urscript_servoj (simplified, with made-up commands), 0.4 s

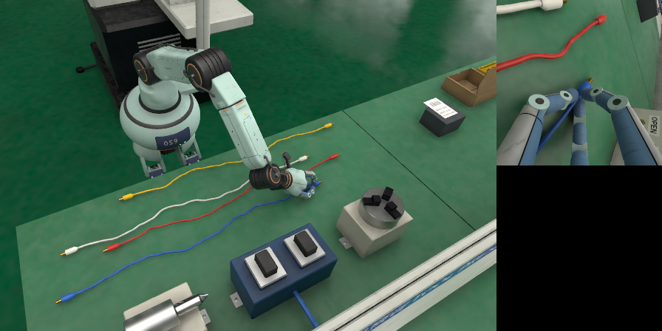R joints -13 51 80 -111 -54 110, 546 328 17, -1 79 -61, 86 33 40, 7, tips 0 -10 147, 10 6 148, -10 7 147. Torso joints 263. Base. Camera 1093 -252 951, -58 34 -74, 48 88 3
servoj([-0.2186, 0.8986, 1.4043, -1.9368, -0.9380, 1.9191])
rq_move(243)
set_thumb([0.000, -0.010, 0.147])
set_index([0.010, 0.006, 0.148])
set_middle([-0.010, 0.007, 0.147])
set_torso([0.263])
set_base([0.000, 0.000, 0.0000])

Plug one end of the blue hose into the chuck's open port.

servoj([-0.2207, 0.8752, 1.4153, -1.9483, -0.9397, 1.9362])
rq_move(255)
set_thumb([0.000, -0.004, 0.144])
set_index([0.001, 0.000, 0.142])
set_middle([0.000, 0.000, 0.143])
set_base([0.000, 0.000, 0.0001])
